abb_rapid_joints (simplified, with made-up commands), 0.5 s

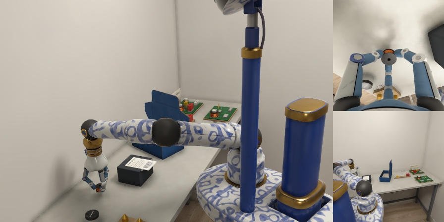R joints -79 70 -71 72 64 79 143, 462 412 898, 2 -1 -100, -64 -77 0, 30, tips 0 -22 146, 20 12 146, -21 12 146. Torso joints 529. Base. Camera -657 991 1691, 71 -60 -37, -67 -74 -6
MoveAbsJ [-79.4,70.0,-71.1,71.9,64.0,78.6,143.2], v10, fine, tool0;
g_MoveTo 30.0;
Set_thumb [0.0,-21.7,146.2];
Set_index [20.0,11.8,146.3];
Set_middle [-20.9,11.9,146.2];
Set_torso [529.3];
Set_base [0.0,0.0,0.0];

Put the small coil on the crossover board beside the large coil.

MoveAbsJ [-83.7,57.8,-79.8,72.4,55.6,90.3,143.7], v300, fine, tool0;
g_MoveTo 15.3;
Set_thumb [0.0,-3.3,137.7];
Set_index [-3.4,-2.3,132.8];
Set_middle [3.2,-1.1,133.1];
